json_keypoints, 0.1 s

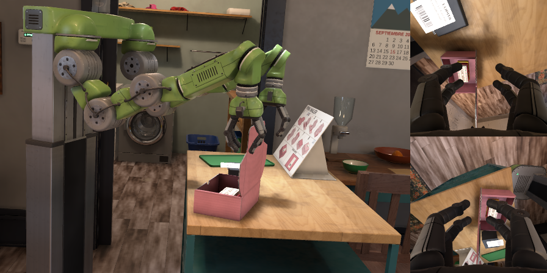R 622 -158 1091, 1 14 -99, -100 -8 -2, 29, tips 18 -23 147, 18 22 147, -18 22 147, -18 -22 147. L 621 142 1091, 1 -15 -99, 100 -2 1, 60, tips 18 38 147, 18 -38 147, -18 -38 147, -18 37 147. Base. Camera 976 -1470 1364, -34 92 -18, 93 35 6
{"right": {"points": [621.1, -175.1, 1209.4, 646.3, -155.9, 1091.0, 597.3, -159.8, 1090.2], "thumb": [18.5, -22.8, 146.7], "index": [18.4, 22.4, 146.6], "middle": [-18.4, 22.4, 146.7], "ring": [-18.4, -22.4, 146.6]}, "left": {"points": [619.9, 159.6, 1209.2, 660.9, 141.4, 1090.9, 580.7, 142.6, 1090.1], "thumb": [18.4, 38.1, 146.7], "index": [18.4, -38.0, 146.7], "middle": [-18.4, -37.7, 146.9], "ring": [-18.4, 37.5, 146.6]}, "base": [0.0, 0.0, 0.000]}

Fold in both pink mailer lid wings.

{"right": {"points": [624.3, -175.4, 1207.4, 649.2, -156.2, 1089.0, 600.0, -160.1, 1088.2], "thumb": [18.5, -22.0, 146.9], "index": [18.4, 22.9, 146.8], "middle": [-18.4, 22.1, 146.8], "ring": [-18.4, -22.1, 146.7]}, "left": {"points": [622.9, 159.2, 1207.3, 663.9, 141.0, 1088.9, 583.3, 142.3, 1088.2], "thumb": [18.4, 38.4, 146.7], "index": [18.4, -37.8, 146.7], "middle": [-18.4, -38.7, 146.9], "ring": [-18.4, 37.8, 146.6]}, "base": [0.2, -0.1, 0.000]}
